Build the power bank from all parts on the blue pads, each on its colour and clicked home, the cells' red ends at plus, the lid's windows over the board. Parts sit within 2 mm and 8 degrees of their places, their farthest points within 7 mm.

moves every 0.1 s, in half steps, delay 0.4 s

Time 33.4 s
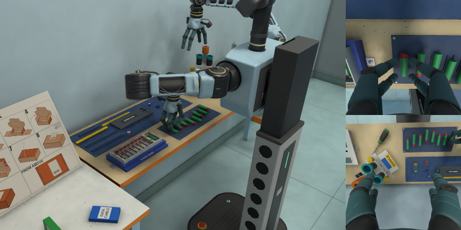C531 R531646672500600500434500425112t519434631i519566631m481566631r481434631e605602686 L506719594500600499566500575022t519520631i519481631m481480631r481519631e475638530

hold
L502500499t500495500i500505500m500506500r500495500
hold
L502502499t500495500i500505500m500506500r500495500
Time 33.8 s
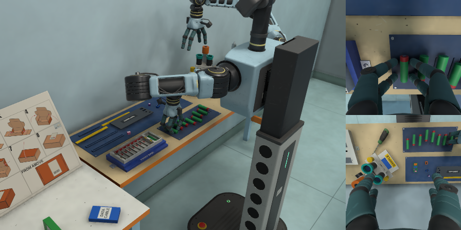C531 R531646672500600500434500425112t519434631i519566631m481566631r481434631e605602686 L506721594500600500566500575022t519520631i519481631m481480631r481519631e475639530

L502498499t500499499i500502499m500502499r500498499
L502490499t500496498i500506497m500506497r500493497
L498476497t500493497i500510495m500511495r500489495
L491448487500500503500t500492497i500512495m500512495r500488495
L478426472496500505500i500511496
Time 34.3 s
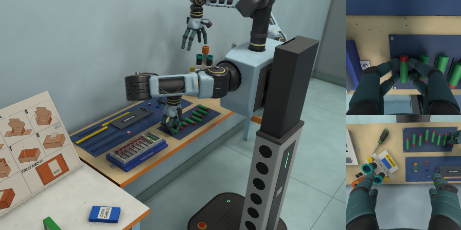C531 R531646672500600500434500425112t519434631i519566631m481566631r481434631e605602686 L506721594500600500566500575015t519516631i519485631m481485631r481516631e475639530

L456428448491500509500
L436448427488500511500
L422472411485500513500
L416488402483500514500
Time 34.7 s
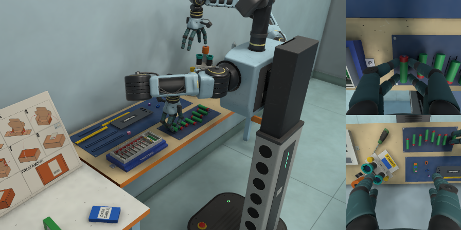C531 R531646672500600500434500425112t519434631i519566631m481566631r481434631e605602686 L503713592498600499566502575012t519515630i519487630m481486630r481515630e475636526

L414496399482500516500
L414500399482500516500
L414500399482498516500
L414500399482500516500
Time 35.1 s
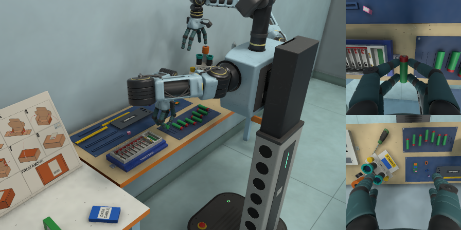C531 R531646672500600500434500425112t519434631i519566631m481566631r481434631e605603686 L490708577491599492565512575012t519515630i519487630m481486630r481515630e480635511

L414500399480500517500
L413500398480500517500
L414500399480500517500
L416502402482500516500e541512464
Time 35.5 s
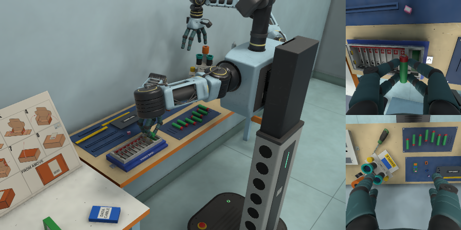C531 R531646672500600500434500425112t519434631i519566631m481566631r481434631e605603686 L477708563484597483564523574012t519515630i519487630m481486630r481515630e488637497

L429506418485500513500e533514474
L448510437488500511500
L471512462
L487512482
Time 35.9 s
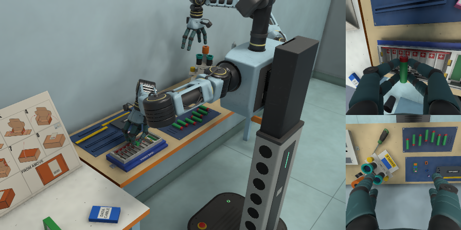C531 R531646672500600500434500425112t519434631i519566631m481566631r481434631e605603686 L462708546476593473561536571012t519515630i519487630m481486630r481515630e496639489

L497510495
L502508499
hold
L503502500
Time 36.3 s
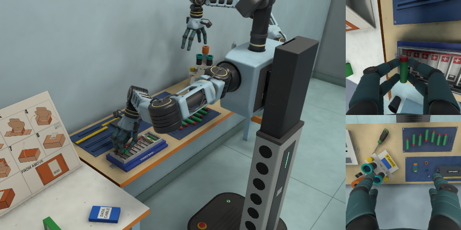C531 R531646672500600500434501425112t519434631i519566631m481566631r481434631e605603686 L455710537472591469560542569012t519515630i519487630m481486630r481515630e499640486

hold
hold
hold
hold
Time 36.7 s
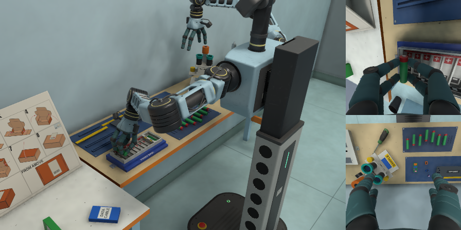C531 R531646672500600500434501425112t519434631i519566631m481566631r481434631e605603686 L455711537472591469559542569012t519515630i519487630m481486630r481515630e499640486

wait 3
L502502499
L502506499499498498500
L502512499
L502518499
L503518500
L503514500
hold
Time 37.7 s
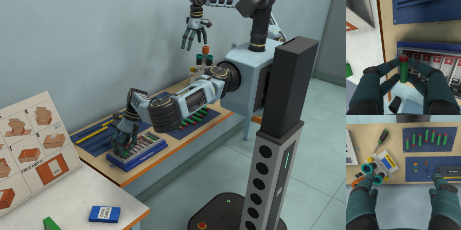C531 R531646672500600500434501425112t519434631i519566631m481566631r481434631e605603686 L455713537473591468559542569012t519515630i519487630m481486630r481515630e498640487

hold
hold
L502500499t500495498i500508497m500508497r500491497
Lt500498499i500503499m500503499r500497499
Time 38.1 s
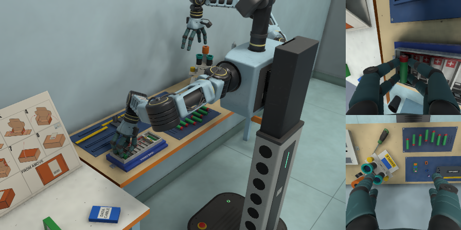C531 R531646672500600500434501425112t519434631i519566631m481566631r481434631e605603686 L455715537473591468559542569012t519515630i519487630m481486630r481515630e497640488

Lt500501500i500499500m500499500r500501500
Lt500502500i500497500m500497500r500502500
L502494499t500502500i500498500m500498500r500502500
L503484500
L505458504
L512438514502500499500i500498500m500497500
L538440539505500497500i500497500r500501500
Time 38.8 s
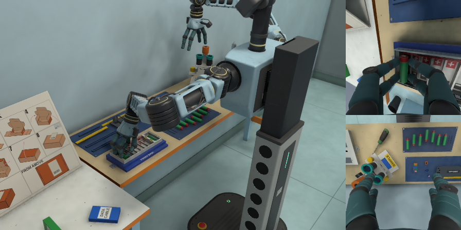C531 R531646672500600500434500425112t519434631i519566631m481566631r481434631e605603686 L455715537473591468559542569016t519517630i519485630m481485630r481517631e497640488

L563460568510500493500t500501501i500497501
L582480591512500489500m500498501
L591492600515500487500
L592496602515500487500
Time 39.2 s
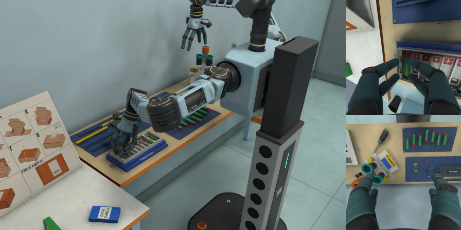C531 R531646672500600500434501425112t519434631i519566631m481566631r481434631e605603686 L456709538473591469559541569018t519518630i519483630m481483630r481518631e498640487

L593498601517500486500
Re500500500 L593500601517500486500e444476577
L594500602516500484500
L593500601516500484500
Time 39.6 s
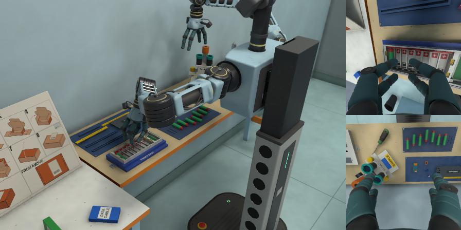C531 R531646672500600500434501425112t519434631i519566631m481566631r481434631e605603686 L469705553478594475561533572022t519519631i519481631m481481631r481519631e491637494

L593500601517500486500
L593500601517500486500
L594500602517500486500
L593506601517500486500e473492610
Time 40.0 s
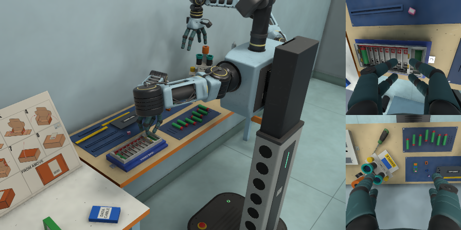C531 R531646672500600500434501425112t519434631i519566631m481566631r481434631e605603686 L484705570485598483564522574022t519519631i519481631m481480631r481519631e482634508

L589514598517500486500
L575532582514500488500
L558546562510500490500
L534544535508500494500
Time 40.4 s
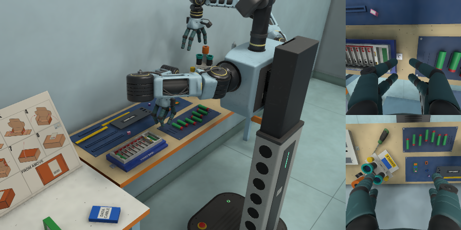C531 R531646672500600500434501425112t519434631i519566631m481566631r481434631e605603686 L501705590494600493565510575022t519519631i519481631m481480631r481519631e475632525

L519532516
hold
hold
hold
